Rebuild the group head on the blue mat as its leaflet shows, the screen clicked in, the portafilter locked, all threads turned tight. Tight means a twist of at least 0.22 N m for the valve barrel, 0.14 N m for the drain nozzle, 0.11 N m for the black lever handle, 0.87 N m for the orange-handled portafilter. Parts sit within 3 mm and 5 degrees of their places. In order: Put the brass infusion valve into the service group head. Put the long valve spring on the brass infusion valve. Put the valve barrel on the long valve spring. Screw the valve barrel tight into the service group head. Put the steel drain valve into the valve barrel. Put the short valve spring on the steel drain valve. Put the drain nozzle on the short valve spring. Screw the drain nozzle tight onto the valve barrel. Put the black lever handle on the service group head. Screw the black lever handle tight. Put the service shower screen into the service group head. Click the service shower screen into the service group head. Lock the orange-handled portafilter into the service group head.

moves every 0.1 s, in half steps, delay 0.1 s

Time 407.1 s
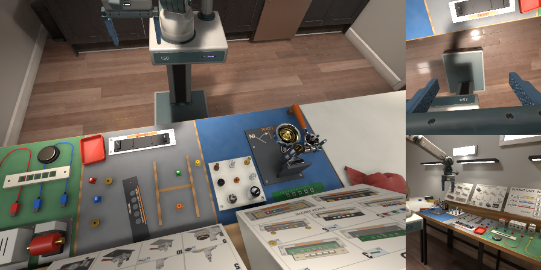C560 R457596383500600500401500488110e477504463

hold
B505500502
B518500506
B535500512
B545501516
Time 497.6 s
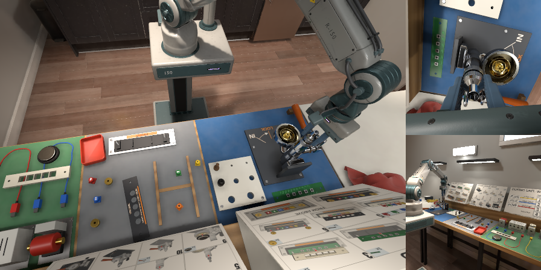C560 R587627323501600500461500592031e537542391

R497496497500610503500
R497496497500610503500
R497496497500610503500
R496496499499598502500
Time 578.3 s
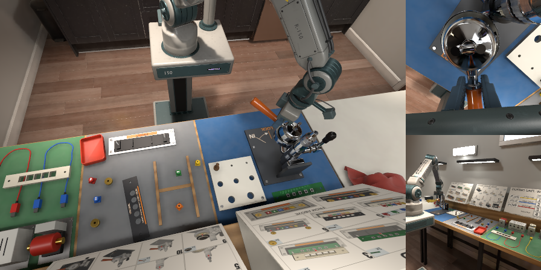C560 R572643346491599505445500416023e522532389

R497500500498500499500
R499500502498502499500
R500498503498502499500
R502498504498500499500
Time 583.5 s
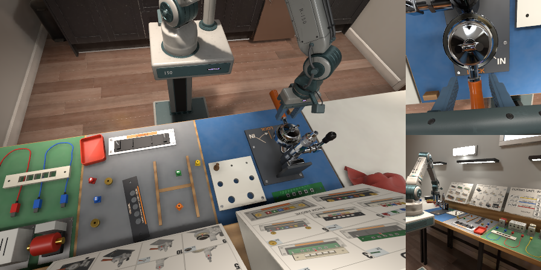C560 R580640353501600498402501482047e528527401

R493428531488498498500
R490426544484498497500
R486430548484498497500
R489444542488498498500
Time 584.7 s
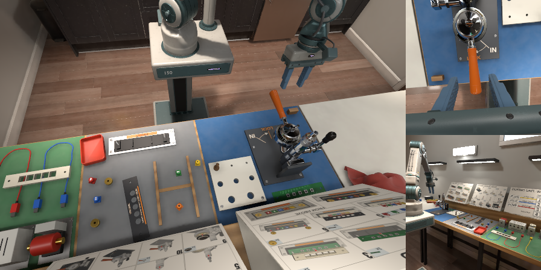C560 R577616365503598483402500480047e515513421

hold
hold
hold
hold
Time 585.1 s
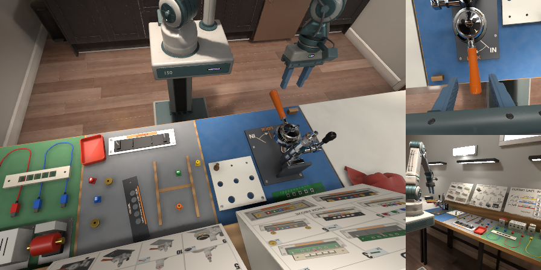C560 R577616365503599483402500480047e515513421

hold
hold
hold
hold
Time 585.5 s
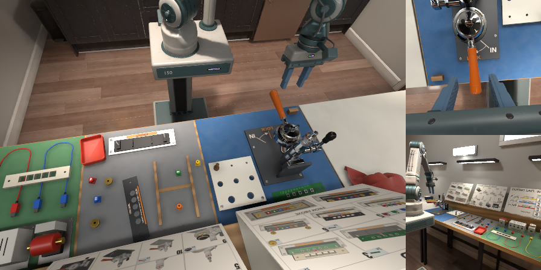C560 R577616365503599483402500480047e515513421

done
